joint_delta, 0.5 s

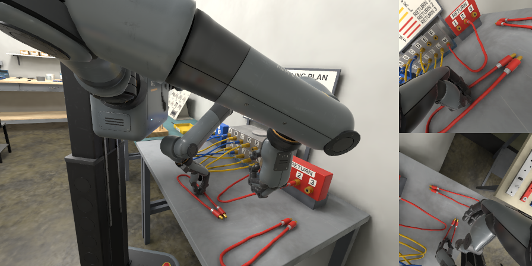R joints 98 93 -111 104 -51 71 -98, 450 -204 1055, -34 80 -50, 19 -46 -87, 48, tips 17 15 123, 26 79 125, 6 79 124, -13 40 67. L joints 88 13 -106 113 -120 96 -19, 293 -3 836, 0 0 -100, -80 -60 0, 0, tips 17 -41 123, 24 -56 124, 6 -53 124, -13 -41 62. Torso joints 684. Base. Camera 346 -657 1279, -10 95 -30, 99 13 8

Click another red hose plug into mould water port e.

R500500500500500500500499t500501500i500499500m500500500r500500500 L497485504494504508506541t500523501i502479500m500479500r500501505 B500500500
